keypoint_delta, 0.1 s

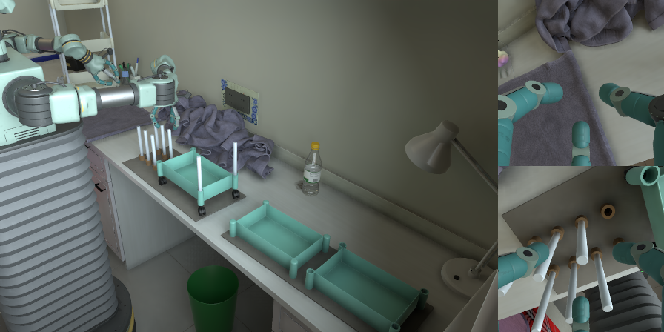R -317 727 1564, 0 100 0, -22 0 -98, 66, tips 0 -41 147, 35 20 147, -35 20 146. L -589 624 1801, 49 74 46, 68 0 -73, 39, tips 0 28 147, 24 -14 147, -24 -14 147. Base. Camera 1699, 1 51 86, 100 -2 0

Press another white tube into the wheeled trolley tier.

R500500500499500496501500505t500501500i500500500m500500500 L500500501502501496496501502t500500500i500500500m500500500 B500500500
